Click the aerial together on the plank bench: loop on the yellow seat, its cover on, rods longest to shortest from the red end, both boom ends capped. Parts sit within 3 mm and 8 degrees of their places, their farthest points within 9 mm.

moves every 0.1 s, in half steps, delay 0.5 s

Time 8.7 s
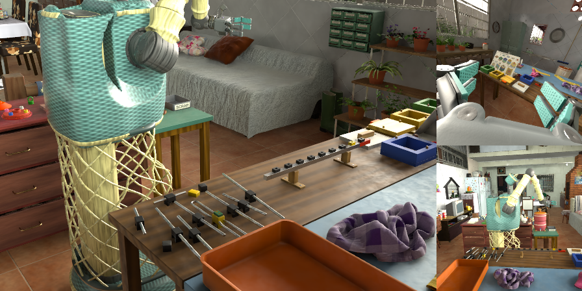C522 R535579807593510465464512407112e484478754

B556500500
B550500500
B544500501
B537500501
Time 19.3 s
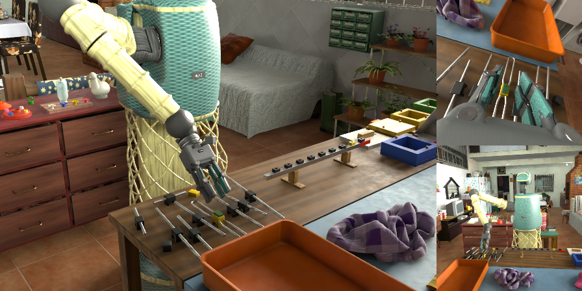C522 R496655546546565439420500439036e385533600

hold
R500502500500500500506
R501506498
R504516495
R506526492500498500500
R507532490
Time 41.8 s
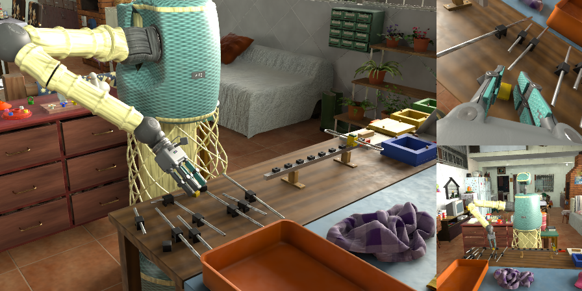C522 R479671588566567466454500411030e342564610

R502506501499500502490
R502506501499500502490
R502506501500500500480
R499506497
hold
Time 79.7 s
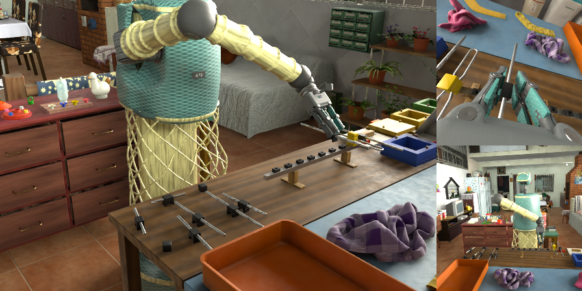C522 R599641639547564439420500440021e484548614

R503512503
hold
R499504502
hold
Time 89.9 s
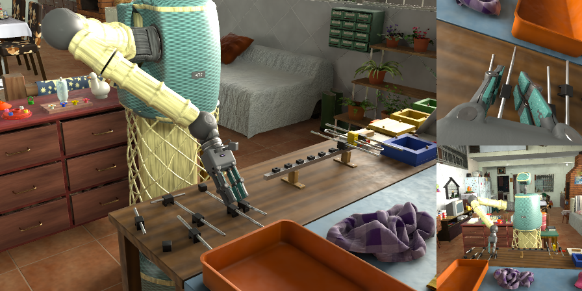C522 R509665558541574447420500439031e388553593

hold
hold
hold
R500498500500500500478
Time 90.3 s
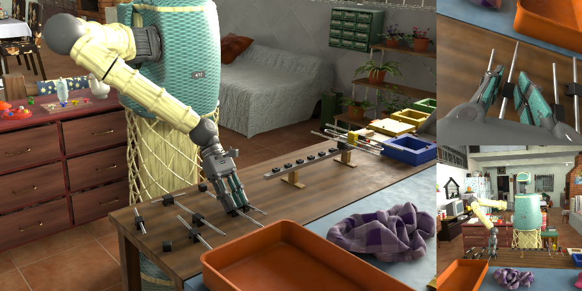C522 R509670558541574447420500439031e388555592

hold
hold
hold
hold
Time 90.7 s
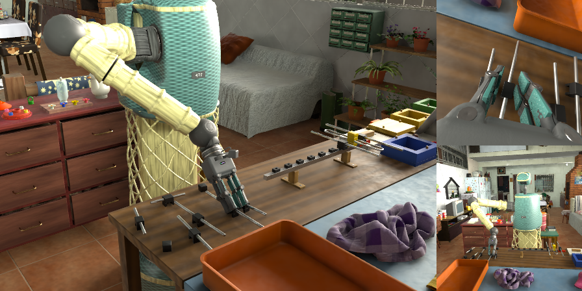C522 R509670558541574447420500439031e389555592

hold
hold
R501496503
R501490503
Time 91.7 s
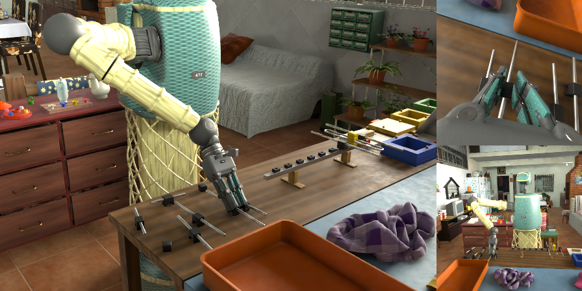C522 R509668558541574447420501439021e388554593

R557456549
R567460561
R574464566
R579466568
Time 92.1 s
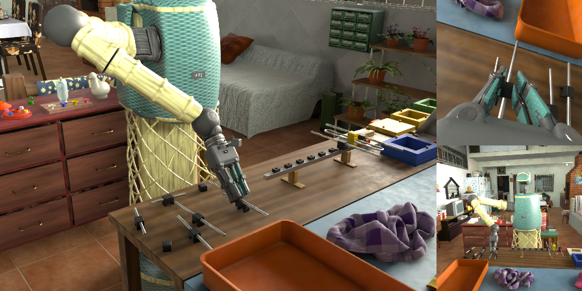C522 R512661560541574447420501439021e389549594

R580470571500498500500
R579474573
R579478573
R580480571
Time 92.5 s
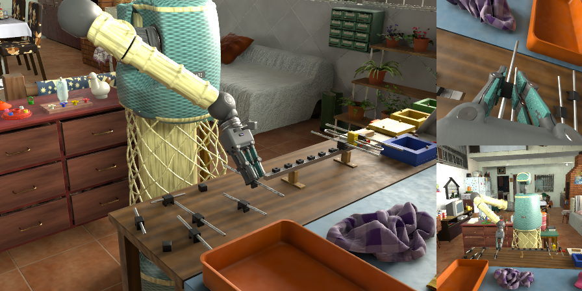C522 R527651574541574447420500439021e404541594

R580482571
R581482573
R581484573
R580488571
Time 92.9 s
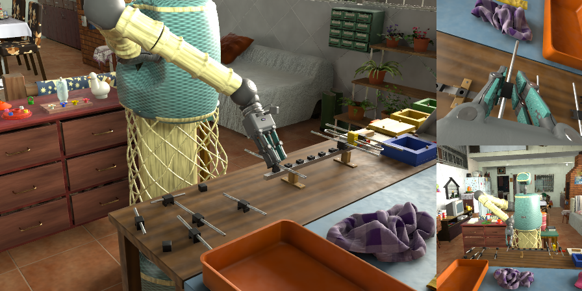C522 R542645588541574447421500439021e418537595

R582490571e593494532
R579494573
R579498573
R577504569
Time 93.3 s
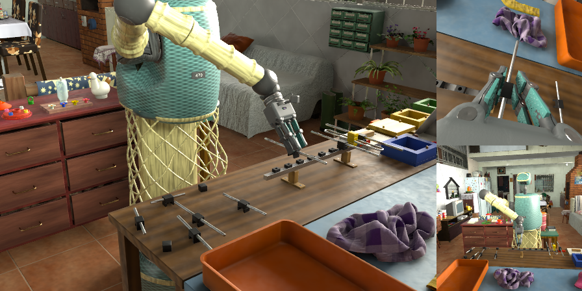C522 R562641606541574447421500439021e443534600

R574508566
R563512556
R550516546
R534518532
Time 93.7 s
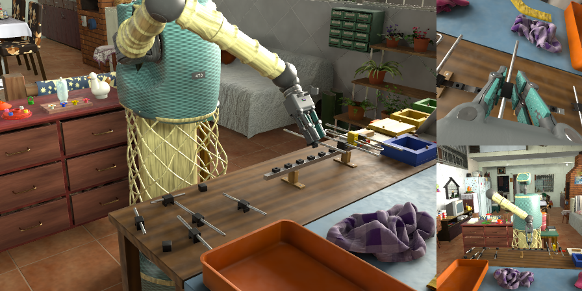C522 R580640621541575447421500439021e464534608

R522518519
R511516509
R503512503
R499508502
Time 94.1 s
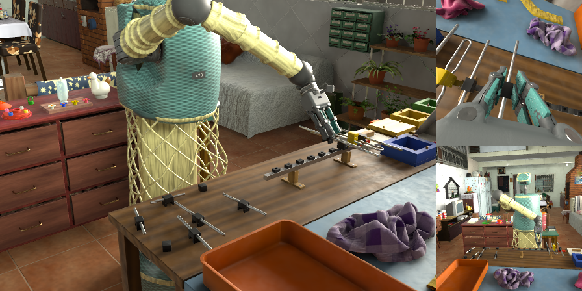C522 R593642633540575447421500439021e477537614

hold
hold
hold
hold
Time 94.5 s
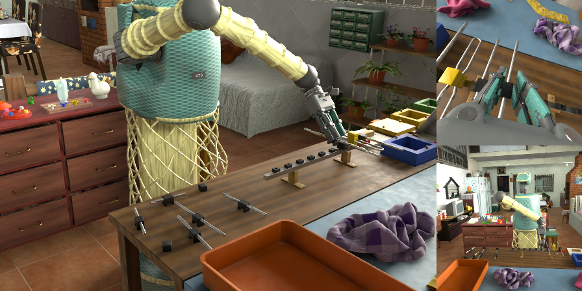C522 R597646637541574447421500439021e484541616

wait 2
R502502501
R502504501
R502510501
R500514500
R500516500
R502514501
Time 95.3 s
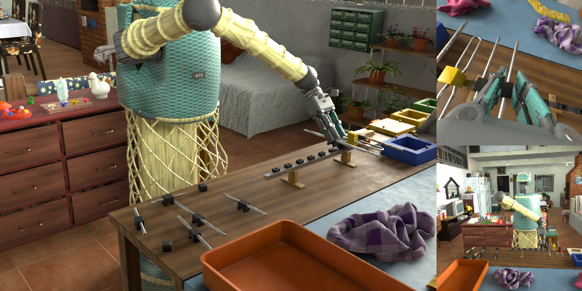C522 R597647637541574447421500439021e484541616

R501514503
R499514502
R500516500
R500512500
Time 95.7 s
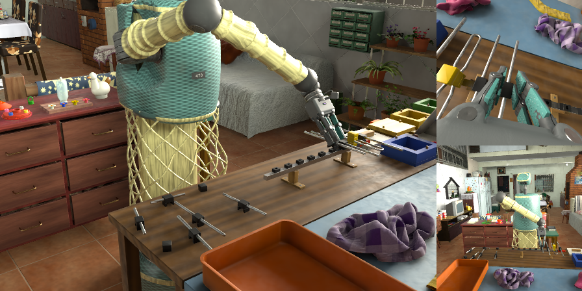C522 R597649637541574447421500439021e485543616

R500510500
hold
hold
R500506500
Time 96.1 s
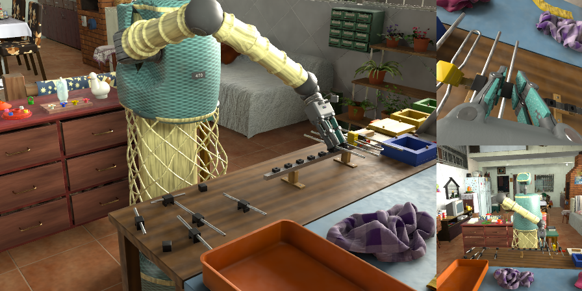C522 R597653637541574447421500439021e486545616

R500504500
R500500500
R500496500
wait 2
R500500500500500500500
hold
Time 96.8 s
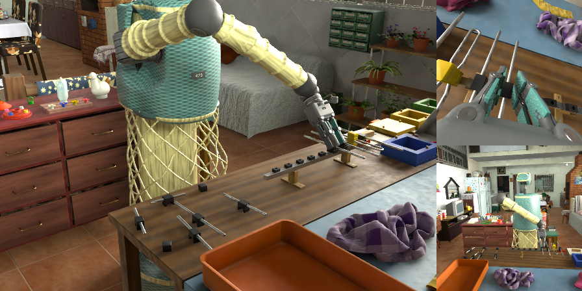C522 R597653637541574447421500439021e486546616

hold
hold
R500498500500500500521
hold
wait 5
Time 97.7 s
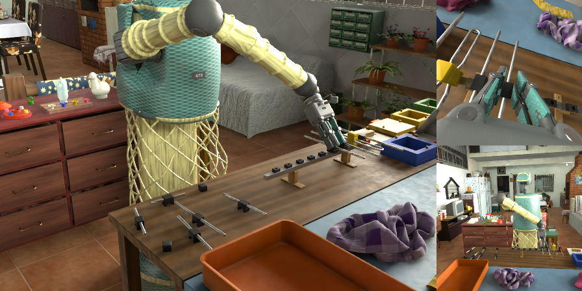C522 R597653637541574447421500439037e486545616

R499498502
R499494502
R499490502
R495484502
R489478500
R482472492
R469472482
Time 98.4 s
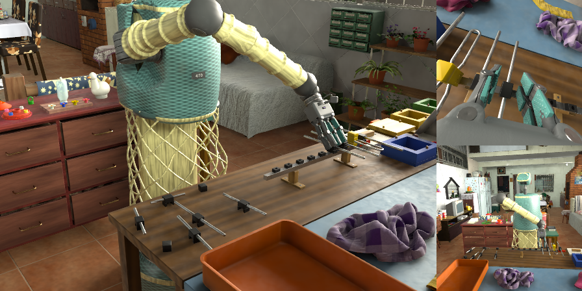C522 R597652637541574447421500439042e486545616

R453478468498500499500
R439486455
R430490445498500499500
R422496439
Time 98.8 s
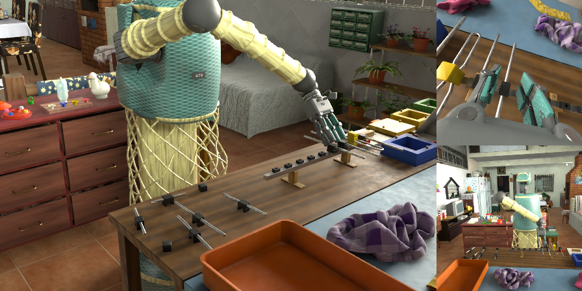C522 R596649637541574447421500439042e484543616

R417500435498498499500
R416502432
R415502431498500499500
R416502434
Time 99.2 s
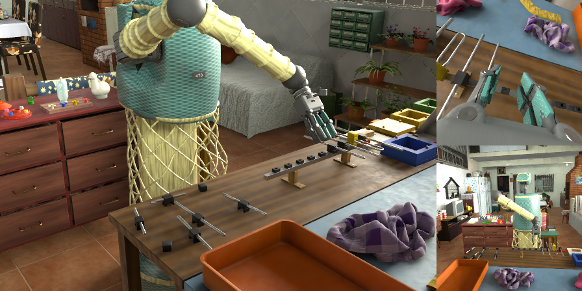C522 R582644627542573446421500439042e469537609

R416504432496500498500
R416508432e403500481
R416508434498500499500e404502486
R416508434498500499500e400506488
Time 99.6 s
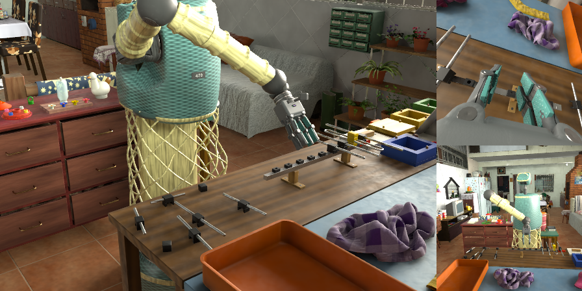C522 R566644614543572446422500438042e453536603

R416508432498500499500e399510490
R416506432498500499500e399512495
R416508432498500499500e400512499
R416510434496500498500e400514504
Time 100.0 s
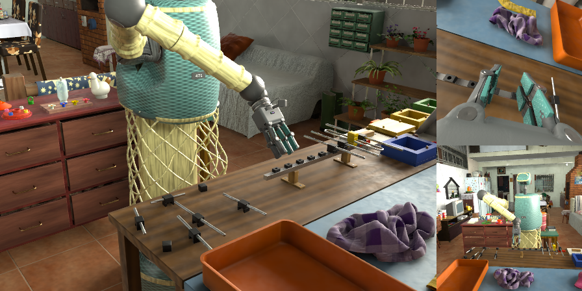C522 R545645597545570445422500437042e426536596

R417508435
R417508435498500499500
R416512434498500499500
R416514434498500499500
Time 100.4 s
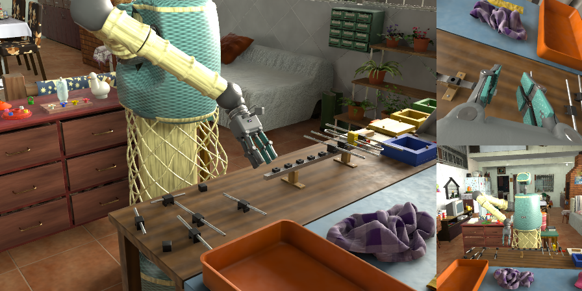C522 R529647584545569444422500437042e408538595

R418514433499500497500
R423514437496500498500
R429518444
R441520452498500499500
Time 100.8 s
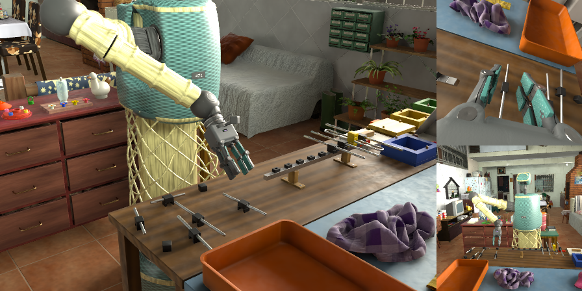C522 R508650567547568443422500437042e381543598

R453522464
R468522475
R481520485
R492516494
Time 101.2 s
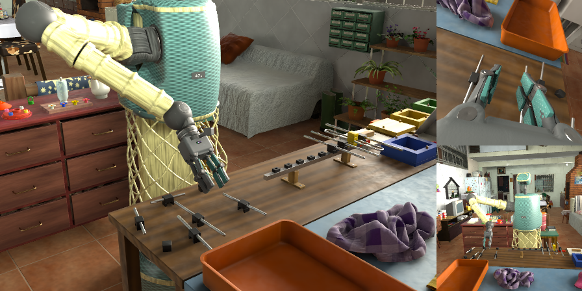C522 R490653553548566442423500437042e364548602

R498510499
hold
R500502500
hold
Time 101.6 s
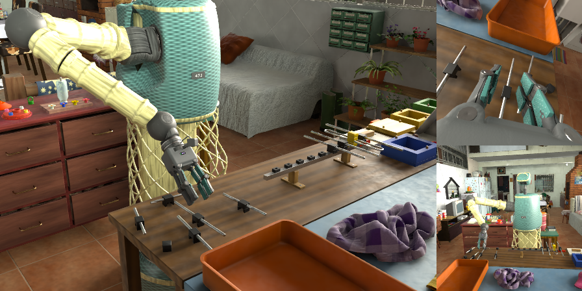C522 R482658547548566442423500436042e358553603

R502500501
hold
hold
hold
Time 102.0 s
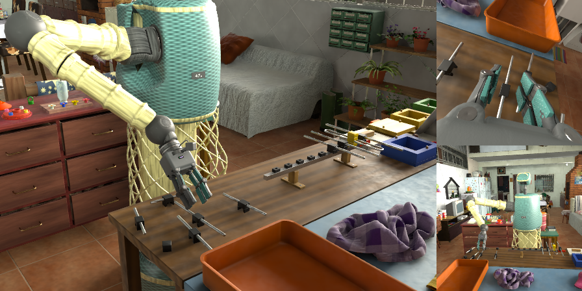C522 R482659547548566442423500437042e357554603

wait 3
R501498503
hold
hold
R503502499
R503506497
R505516494498498499500
R508524492
R507526494500498500500
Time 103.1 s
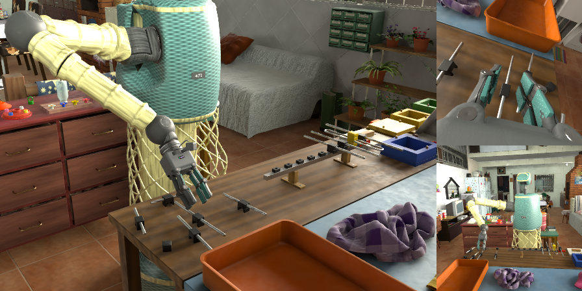C522 R482660547548566442423500437042e358554603

R504526495
R503524499
R501520503
R500512500
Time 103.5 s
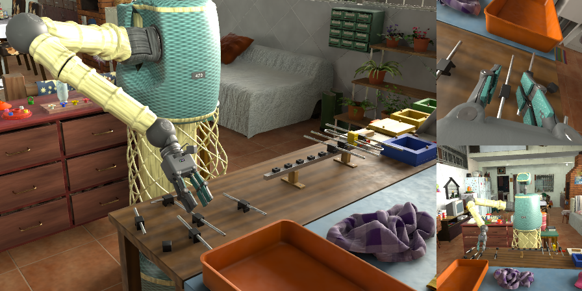C522 R483663545549565442423500436042e359557602

R500506500
hold
hold
R502500501500500500467
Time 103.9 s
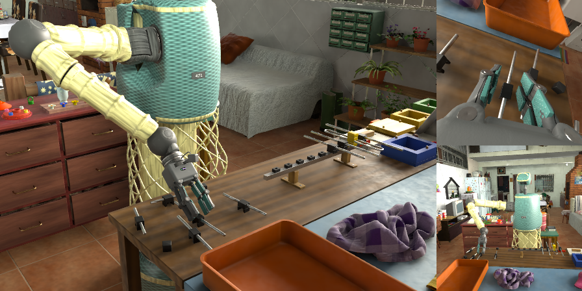C522 R484668545549565442423500436042e360560600

hold
hold
hold
hold
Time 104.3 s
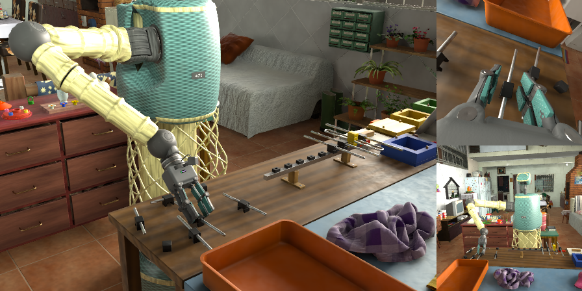C522 R484669545549565442424500436042e360561600

hold
R499496502
R499494502
R502490501
R504484502
R505474504
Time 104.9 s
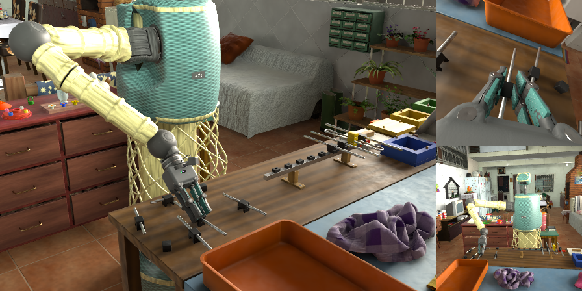C522 R484670545549565442424500436021e361561600

R509466509
R521460518e514466502
R534460528
R548458539
